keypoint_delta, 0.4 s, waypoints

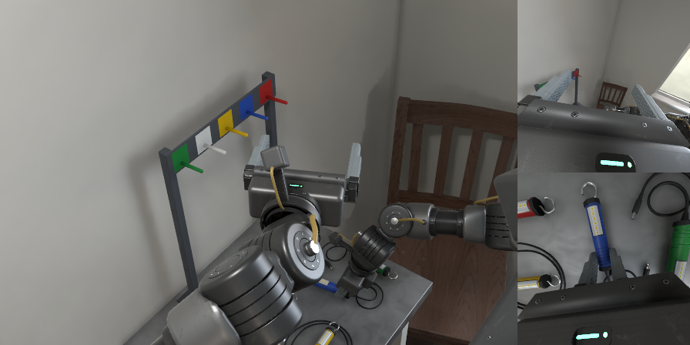R 119 1310 1024, -31 93 17, 49 0 87, 22. L 29 564 673, 20 7 98, 98 2 -20, 110. Camera 1329, -4 66 75, 100 7 0

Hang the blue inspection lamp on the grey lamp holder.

R508469494492489533471489494 L500500500
